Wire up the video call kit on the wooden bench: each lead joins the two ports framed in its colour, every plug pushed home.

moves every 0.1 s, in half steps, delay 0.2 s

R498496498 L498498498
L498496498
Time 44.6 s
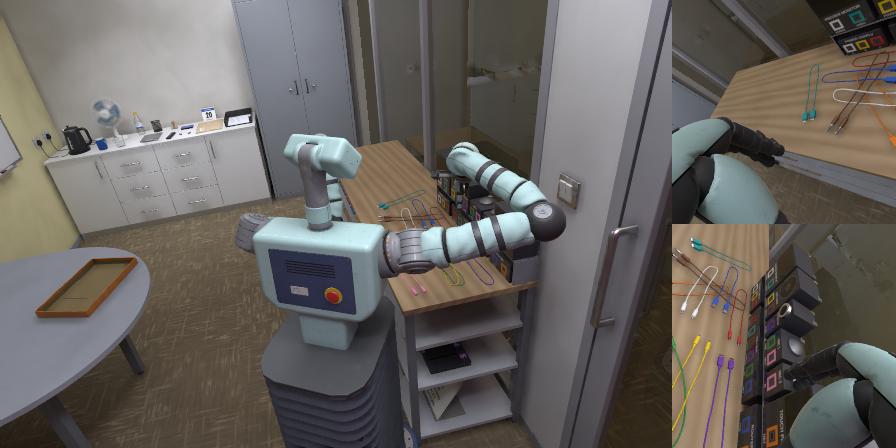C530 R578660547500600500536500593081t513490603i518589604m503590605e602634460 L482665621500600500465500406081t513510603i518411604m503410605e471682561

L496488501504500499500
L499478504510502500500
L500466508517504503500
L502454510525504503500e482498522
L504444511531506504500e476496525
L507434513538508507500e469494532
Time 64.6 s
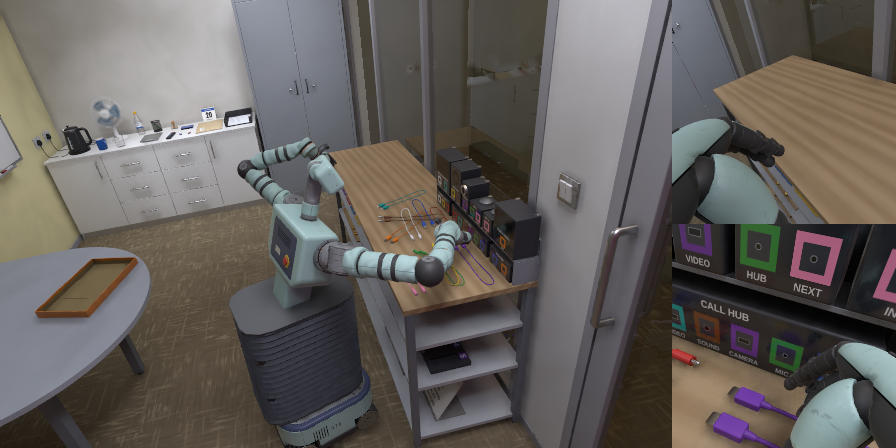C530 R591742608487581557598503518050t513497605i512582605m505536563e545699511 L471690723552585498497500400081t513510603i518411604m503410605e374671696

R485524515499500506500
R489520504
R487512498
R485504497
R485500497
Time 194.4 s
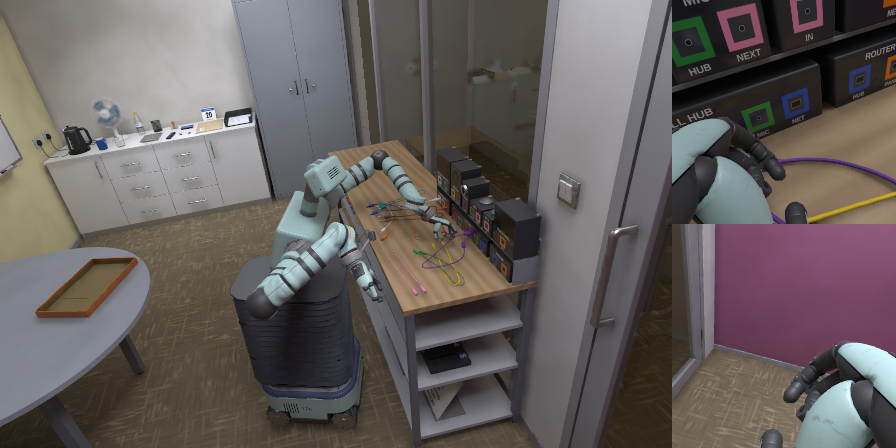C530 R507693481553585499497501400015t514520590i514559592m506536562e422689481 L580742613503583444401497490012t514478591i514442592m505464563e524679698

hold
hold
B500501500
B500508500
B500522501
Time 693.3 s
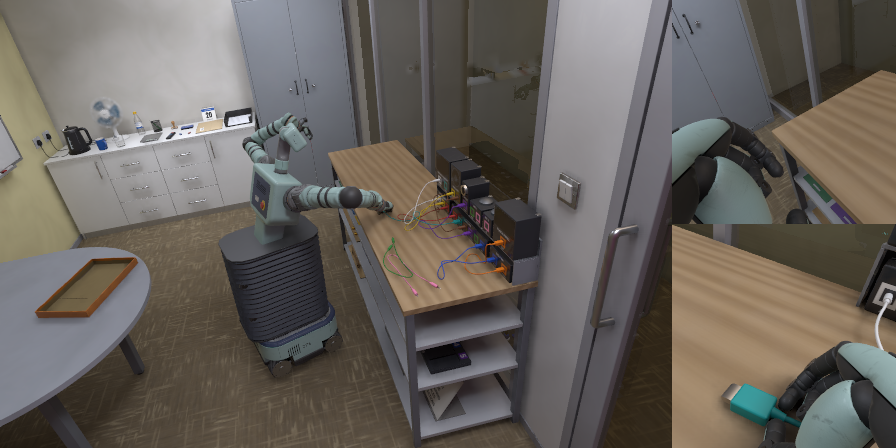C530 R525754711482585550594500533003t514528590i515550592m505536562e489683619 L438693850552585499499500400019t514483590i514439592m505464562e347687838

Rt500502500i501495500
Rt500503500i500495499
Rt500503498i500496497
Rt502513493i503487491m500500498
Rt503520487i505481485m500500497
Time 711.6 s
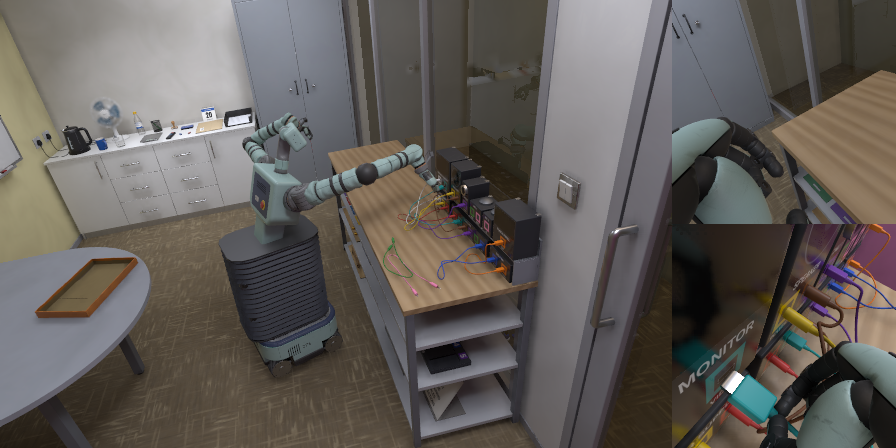C530 R586723692531590529525522405000t514531591i516543592m505538552e507676655 L438693850552585499499500400019t514483590i514439592m505464562e347687838

R500494498500504500500
hold
R500496500
R500496500
hold
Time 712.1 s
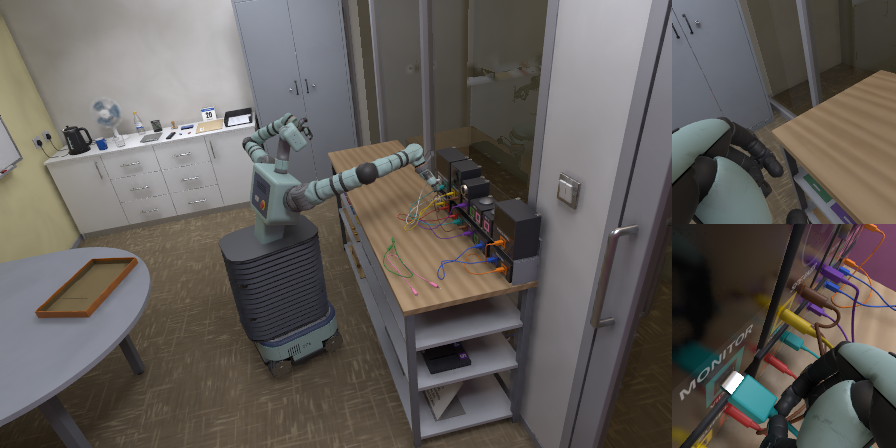C530 R586722692532591528522521405000t514531591i516543592m505538552e507675656 L438693851552585499499500400019t514483590i514439592m505464562e347687838

R500498500
hold
R500496498
Rt502515491i503486490m500500501
Rt502514492i503487491
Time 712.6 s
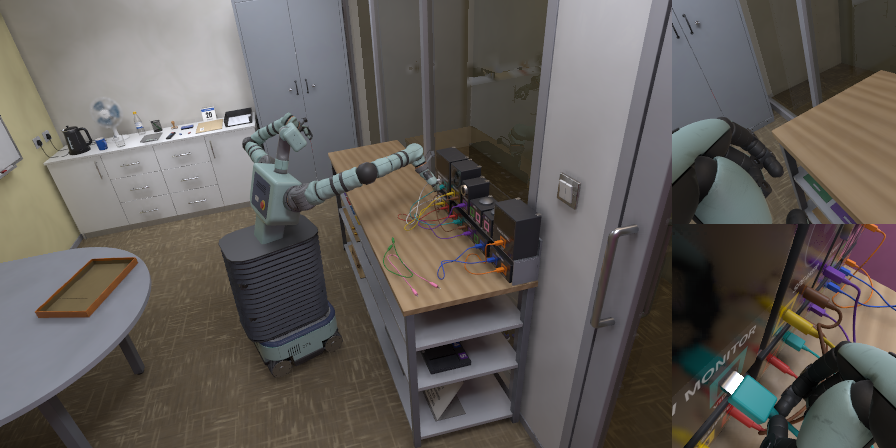C530 R587722692532591528522522405000t514531591i516543592m505538552e507676657 L438693850552585499499500400019t514483590i514439592m505464562e347687838

Rt503516490i504485489
Rt503518489i504483487
Rt504520487i505482485
Rt504522484i505480482
Rt505523482i506479480
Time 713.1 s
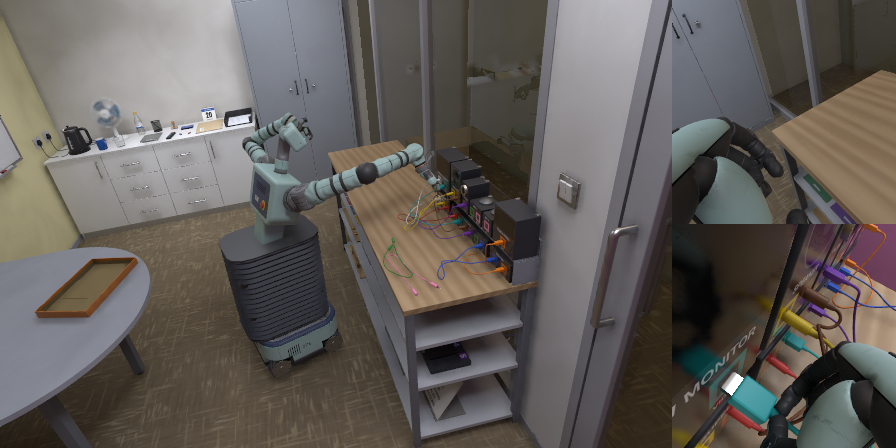C530 R587722692532591528522522405000t514531591i516543592m505538552e507676657 L438693850552585499499500400019t514483590i514439592m505464562e347687838

hold
hold
hold
hold
hold
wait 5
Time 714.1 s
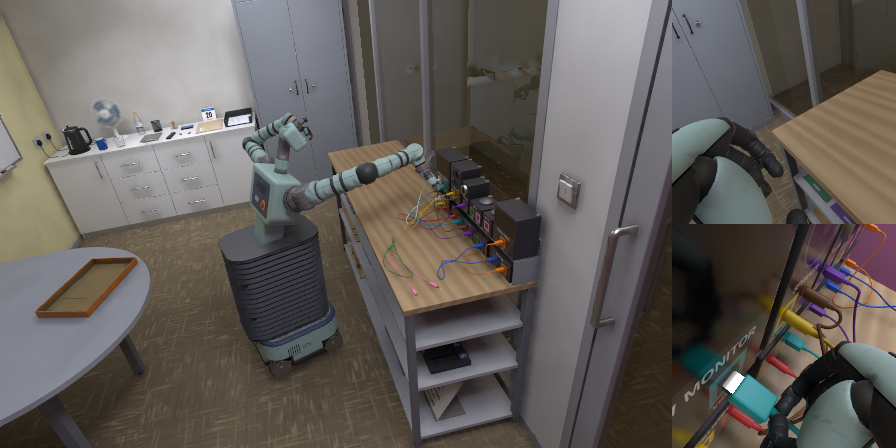C530 R587722692532591528522522405000t514532591i516543592m505538552e507676657 L438693850552585499499500400019t514483590i514439592m505464562e347687838

Rt504523483i505479481
Rt504519487i505481485
Rt503515490i504485489m500500499
Rt502513492i503487491
Rt502512493
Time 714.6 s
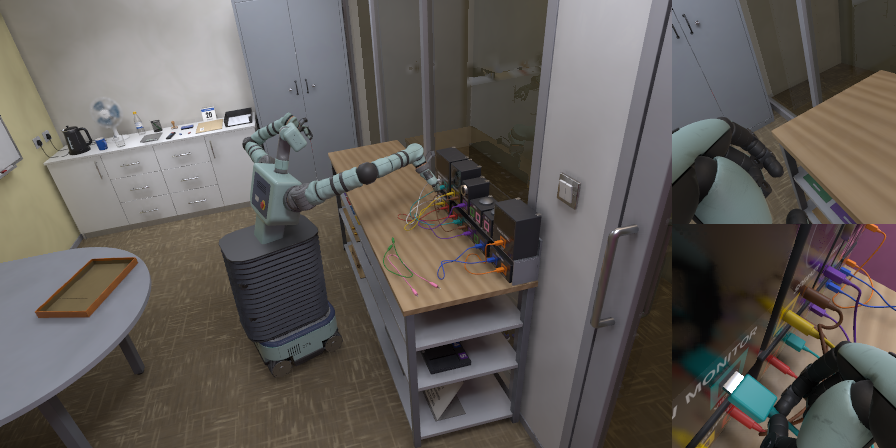C530 R587722692532591528522521405000t514532591i516544592m505538552e507676657 L438693850552585499499500400019t514483590i514439592m505464562e347687838

hold
R496496499m500500501
R496496499500504500500
R496496499500506500500
R496496499500504498500
hold
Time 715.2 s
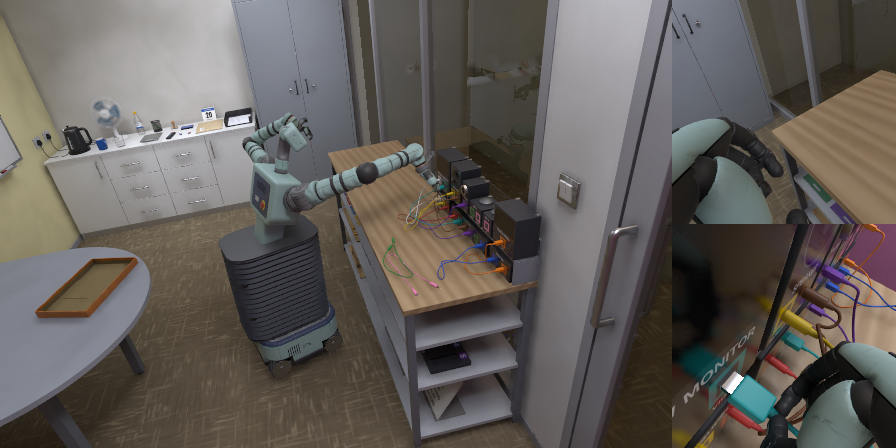C530 R587722692532591527521522405000t514531591i516543592m505538552e507675657 L438693850552585499499500400019t514483590i514439592m505464562e347687838

hold
hold
R500496498
R502496500
hold
Rt503515491i504486489
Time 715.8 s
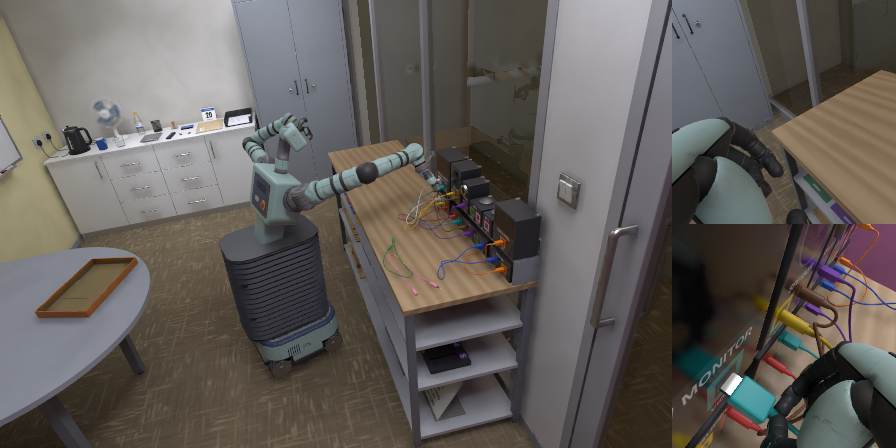C530 R587722692533591527519521404000t514531591i516544592m505538552e507675658 L438693850552585499499500400019t514483590i514439592m505464562e347687838

R502496498t503517489i504484487
R502494498t504519487i505482485
R500492498502502498500t504521485i505480483
R500492498t505523483i506479481
R502492498502500498500t505524482i506478480
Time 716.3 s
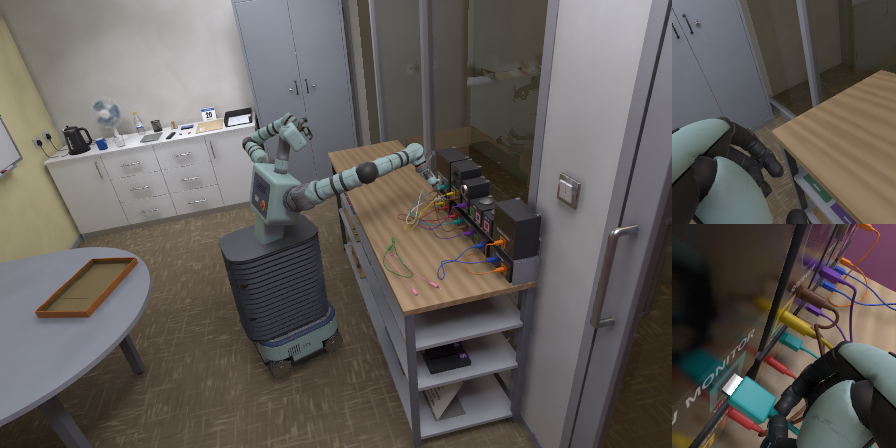C530 R587722692533590527519521404000t514531591i516544592m505538552e507675658 L438693850552585499499500400019t514483590i514439592m505464562e347687838

hold
R500492500499500496500
R500492500
R500492498502500498500
hold
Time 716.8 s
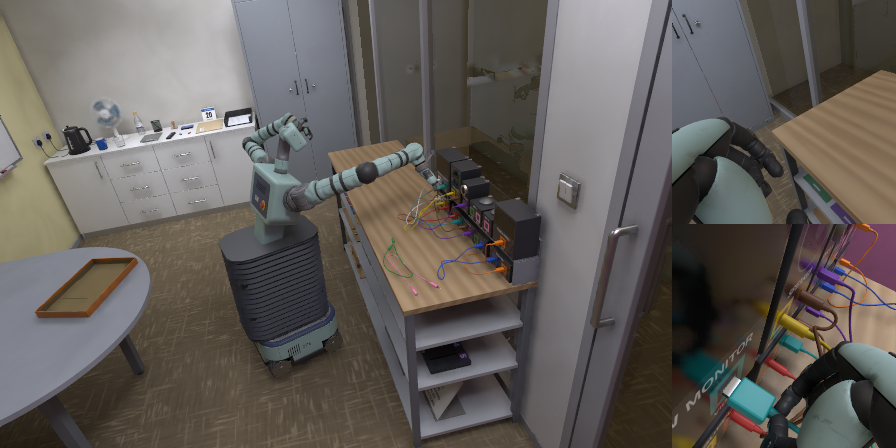C530 R587721692535590527519521404000t514532591i516544593m505538552e507675658 L438693850552585499499500400019t514483590i514439592m505464562e347687838

hold
hold
R500492500500500498500
R502492500
hold
R502494502502500498500
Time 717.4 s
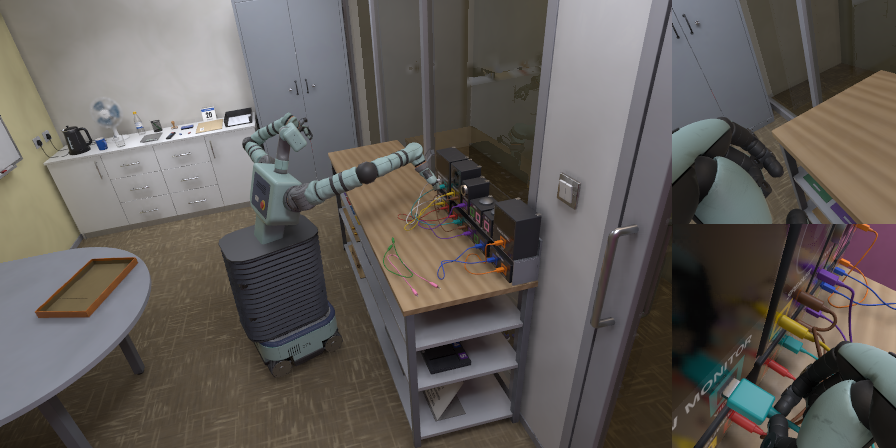C530 R587721692536589527519522404000t514532591i516544593m505538552e507675657 L438693850552585499499500400019t514483590i514439592m505464562e347687838

R504494501
R504494501500500498500
R504496501
R506496501500500498500
hold
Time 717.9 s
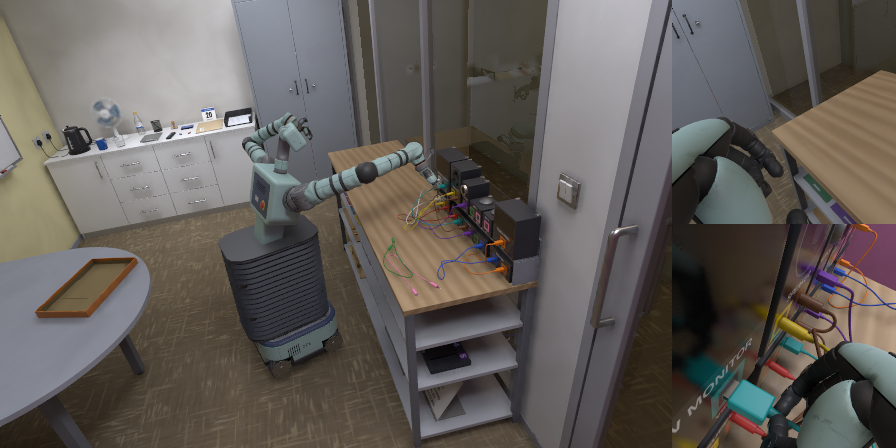C530 R587720692536589528519522404000t514532591i516544593m505538552e507675658 L438693850552585499499500400019t514483590i514439592m505464562e347687838

R504496501502500498500
hold
hold
R506496499
R508496500500500498500
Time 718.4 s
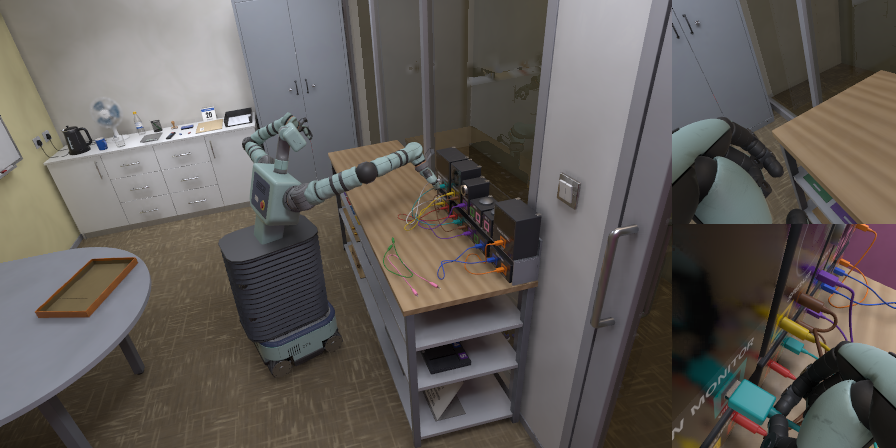C530 R587720692537589528519522404000t514532591i516544593m505538552e507675658 L438693850552585499499500400019t514483590i514439592m505464562e347687838

hold
R506496501
R506496501
R506496501
R506496501
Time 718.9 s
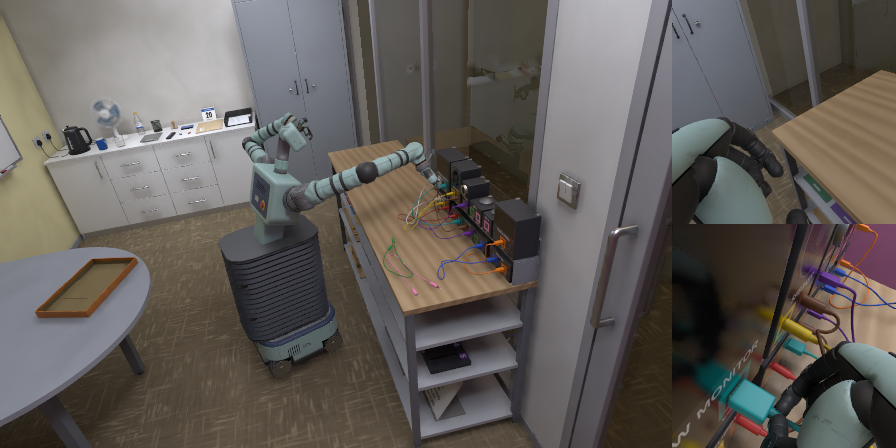C530 R588720693538589527519522404000t514532591i516544593m505538552e507675659 L438693850552585499499500400019t514483590i514439592m505464562e347687838

R509496502
R511498502
R511498502
hold
hold
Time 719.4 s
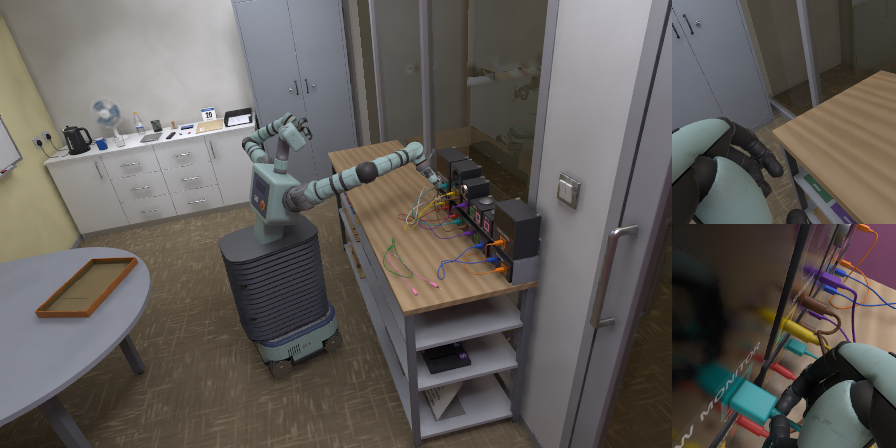C530 R589720693538589527519522404000t513532591i516544593m505538552e508676660 L437693850552585499499500400019t514483590i514439592m505464562e347687838

R506498501t505521485i505480481m500499501
R504496501t503509493i502491491m500500502
R502494500t502495498i500507497m500497506
R500494498t501489501i498512499m500499508
R497492496500500498500t501487502i498513499m500499506
R493492495t500492501i498511500m500501504
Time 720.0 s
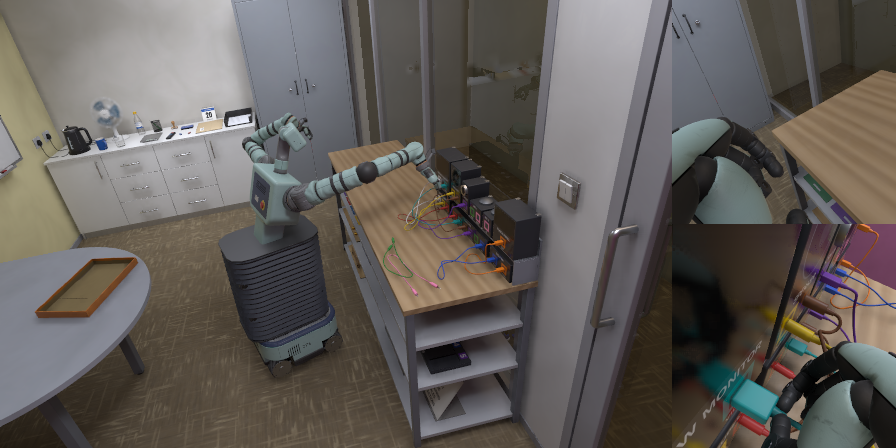C530 R589720693538588527519522404000t514532589i516547592m505537555e508676659 L438693851552585499499500400019t514483590i514439592m505464562e347687838

R487486494i499504500
R483474495i500499501
R475462495t500501500
R468454494
R470460493
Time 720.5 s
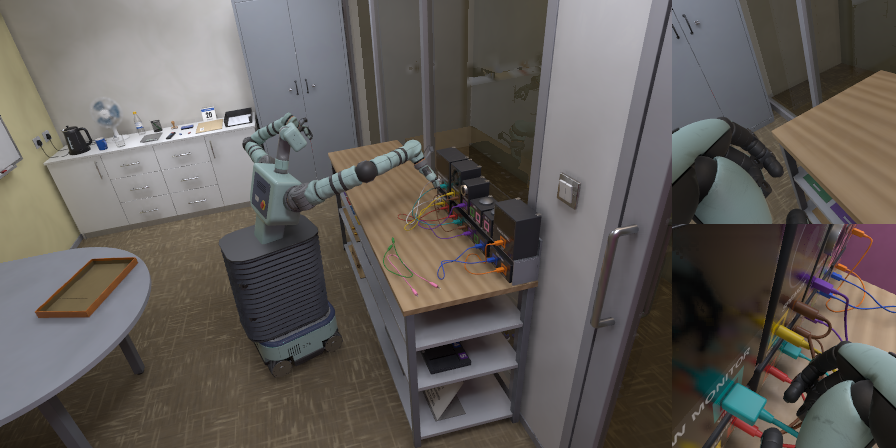C530 R586716692539588527519521404014t514521590i514559591m505537562e506673657 L438693850552585500499500400019t514483590i514439592m505464562e347687838

R475470495
R485484495
hold
hold
hold
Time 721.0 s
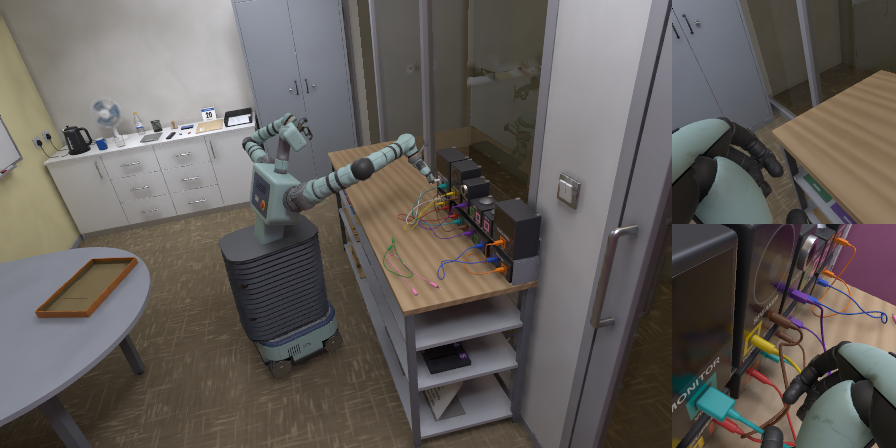C530 R580709691539588527519521404013t514522590i514558592m505537562e503668652 L438693850552585499499500400019t514483590i514439592m505464562e347687838

R498496498 B500499499
B502495490
B504487475
B507478458
B509472445
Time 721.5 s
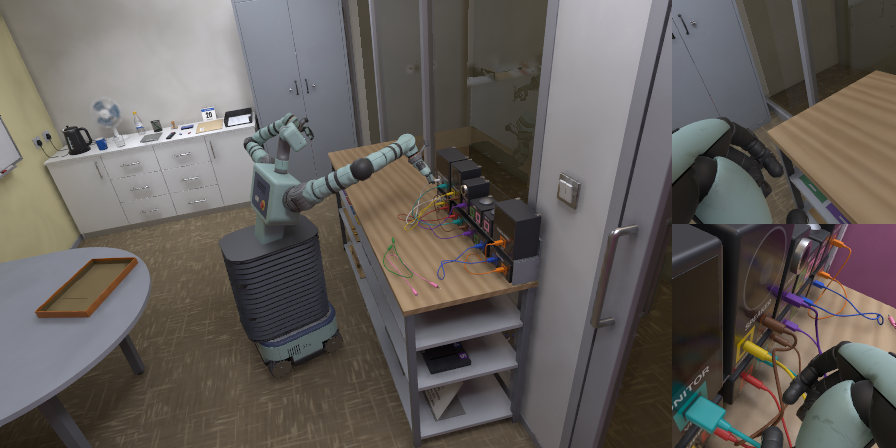C530 R580708686539588526517521404013t514522590i514557592m505537562e503668650 L441693849552585498497499400019t514483590i514439592m505464562e349687838

B510468438
B509467438
B509470443
B507476453
B505484468
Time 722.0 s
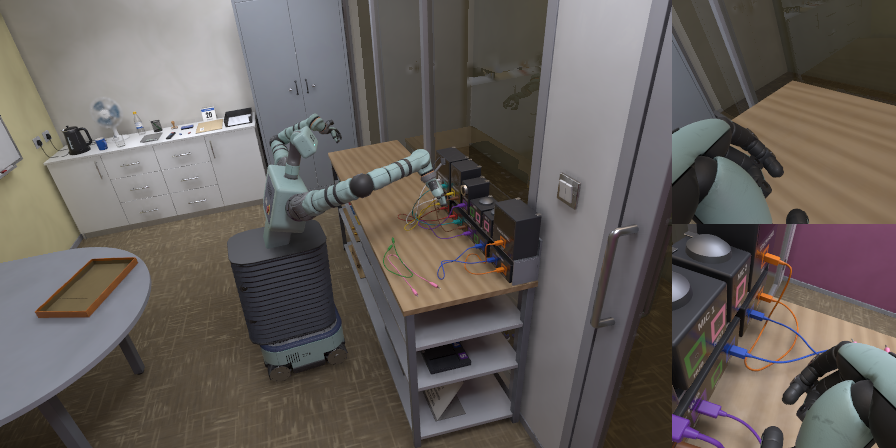C530 R585709636543588518498522402013t514522590i514557592m505537562e500669615 L479693822550586488478500402019t514483590i514439592m505464562e387687830

B502493486
hold
R496492509
hold
hold
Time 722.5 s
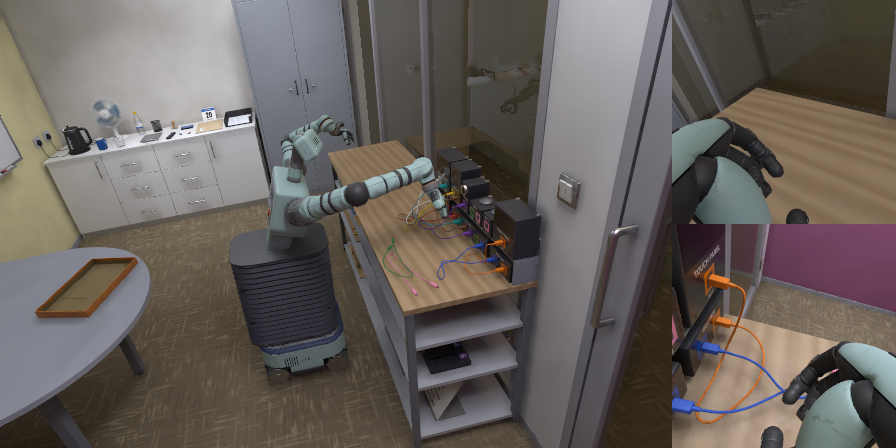C530 R581708610545588514488521403013t514522590i514557592m505537562e495668597 L495693806549585483468500405019t514483590i514439592m505464562e405687823

hold
hold
hold
hold
hold
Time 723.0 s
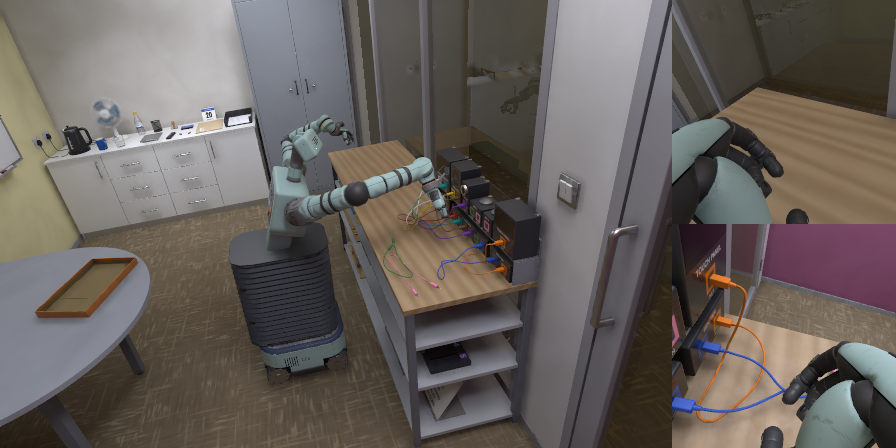C530 R581709610545588514488521403013t514522590i514557592m505537562e495669598 L495693806549585483468500405019t514483590i514439592m505464562e405687823

R486504503500484500500
R475512507502466500500
R467516508502454500500
R461520509502448500500
R459522512502444502500
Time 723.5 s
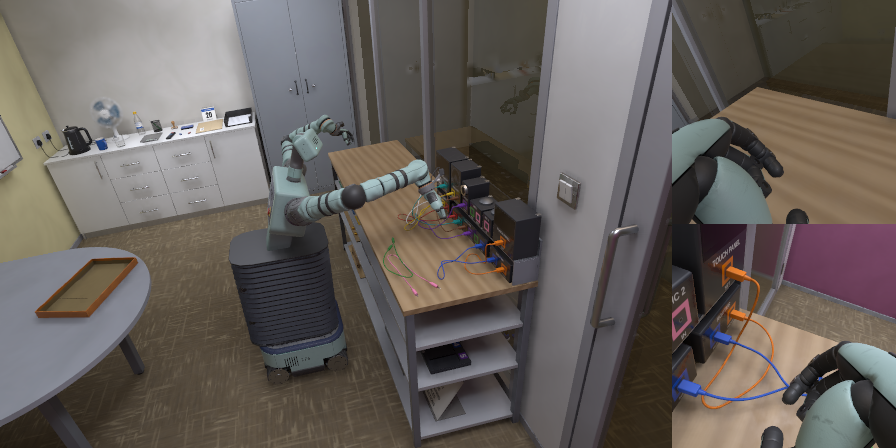C530 R578711612542588522505522403013t514522590i514557592m505537562e492669593 L495693806549585483468500405019t514483590i514439592m505464562e405687823

R458524512502444502500
R456526514502444500500
R450528518502442498500
R444532517501444496500
R442532517503444493500
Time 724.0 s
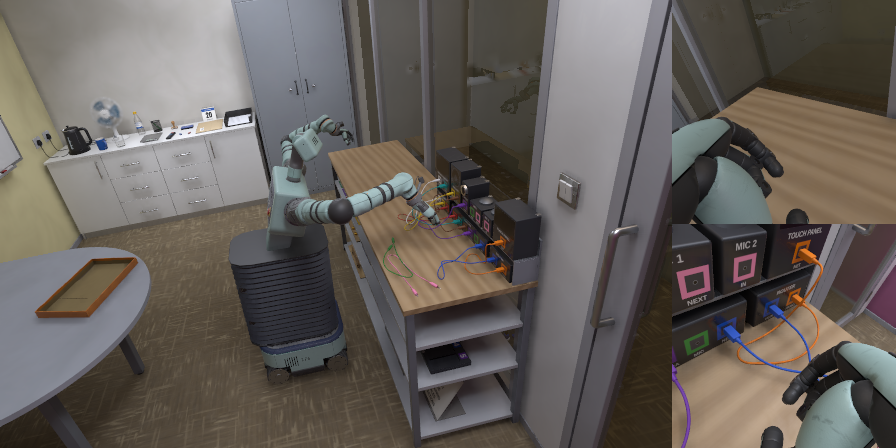C530 R566718617525588541554522419013t514522590i514557592m505537562e480675578 L495693806549585483468500405019t514483590i514439592m505464562e405687823

R439534520503446493500
R435538522502446491500
R430542526506446487500
R426544526507448484500
R422546527506450480500
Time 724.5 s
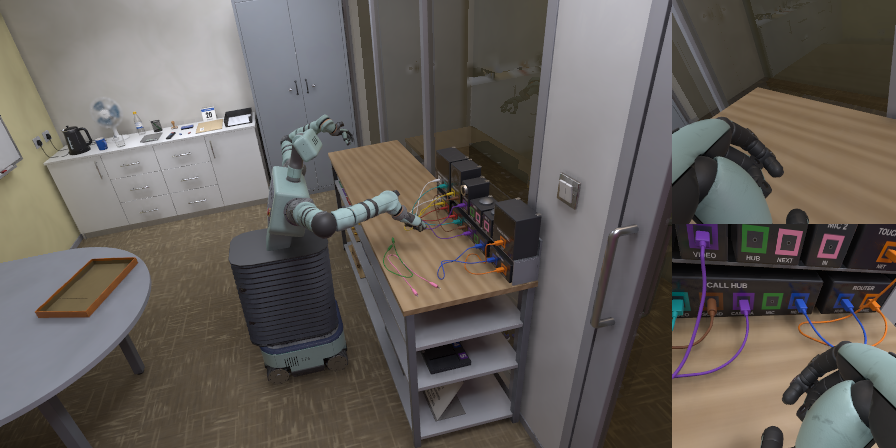C530 R549729623508586550589517457013t514522590i514557592m505537562e465681568 L495693806549585483468500405019t514483590i514439592m505464562e405687823

R422546527508454480500
R437538522509464484500e461516489
R458526514506476489500
R479512508503488495500
R492502501
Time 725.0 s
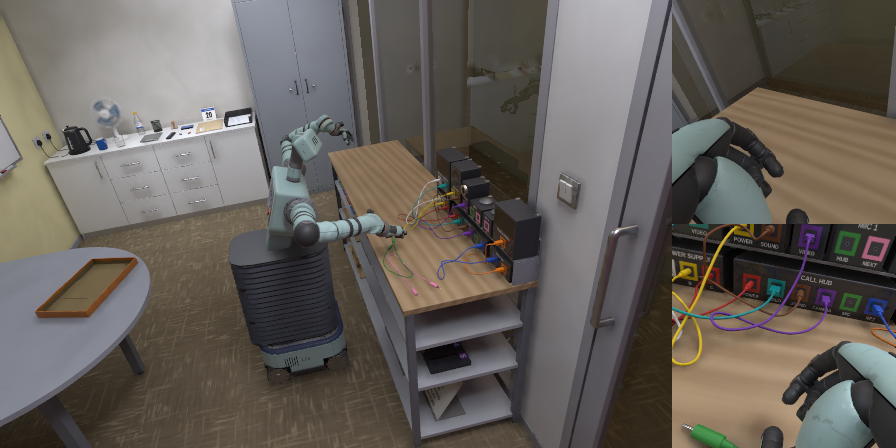C530 R531740630501582557600502495013t514522590i514557592m505537562e449685563 L495693806549585483468500405019t514483590i514439592m505464562e405687823

hold
hold
R498498500
hold
R499502506
